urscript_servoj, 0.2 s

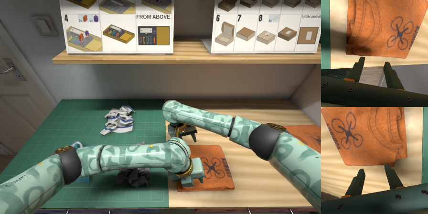R joints 68 12 -83 73 100 -131 -73, 494 -129 866, -1 -41 -91, -1 91 -41, 46. L joints 56 7 -85 100 76 -84 114, 323 -122 865, -1 -41 -91, 1 -91 41, 46. Torso joints 366. Base. Head 0 43. Camera 139 1 1408, 73 0 -68, 0 -100 0
servoj([1.1904, 0.2154, -1.4536, 1.2764, 1.7489, -2.2819, -1.2681]) # right
rq_move(147) # right
servoj([0.9781, 0.1232, -1.4907, 1.7399, 1.3338, -1.4709, 1.9852]) # left
rq_move(149) # left
set_torso([0.366])
set_base([0.000, 0.000, 0.0000])
set_head([0.0014, 0.7499])

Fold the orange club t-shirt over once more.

servoj([1.1595, 0.2568, -1.4068, 1.3139, 1.7011, -2.2048, -1.3351]) # right
servoj([1.0066, 0.0726, -1.5191, 1.6861, 1.3761, -1.5398, 2.0301]) # left
set_base([0.000, 0.000, 0.0002])
set_head([0.0018, 0.7510])
